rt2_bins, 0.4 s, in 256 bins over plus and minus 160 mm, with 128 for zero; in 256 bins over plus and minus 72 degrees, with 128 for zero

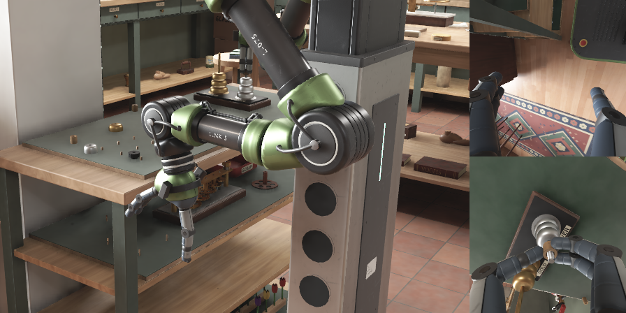R 552 -676 117, -3 6 -100, -49 87 7, 9, tips 0 -13 129, 12 13 131, -12 13 131. L 176 215 -8, 39 -2 -92, -92 5 -39, 126, tips 0 75 145, 12 -74 147, -12 -74 147. Base. Camera -634 1198 565, 52 -80 -31, -83 -55 3

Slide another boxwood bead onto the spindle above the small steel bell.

0 128 128 126 128 128 128 222 128 123 130 128 133 129 128 134 130 128 128 128 128 128 128 0 128 128 128 128 128 128 128 128 128 128 128 128
